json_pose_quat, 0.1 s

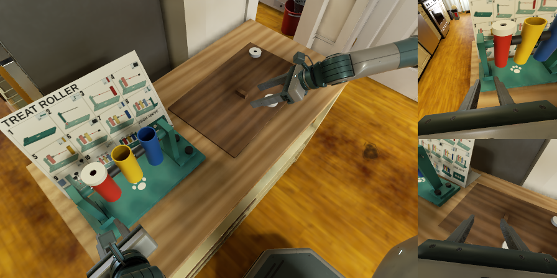R 632 -303 990, 67 25 -69, 35 -94 0, 76. L 627 313 989, 74 -1 -67, -1 -100 0, 40. Base. Camera 358 244 1623, 37 -40 -84, -73 -68 0
{"right": {"position": [0.632, -0.303, 0.990], "rotation": [0.071, -0.905, -0.163, -0.385], "gripper": 0.076}, "left": {"position": [0.627, 0.313, 0.989], "rotation": [0.003, 0.914, -0.005, 0.406], "gripper": 0.040}, "base": [0.000, 0.000, 0.000]}

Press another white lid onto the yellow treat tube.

{"right": {"position": [0.624, -0.363, 0.960], "rotation": [0.059, -0.909, -0.140, -0.387]}, "left": {"position": [0.627, 0.313, 0.988], "rotation": [0.003, 0.914, -0.005, 0.405]}}
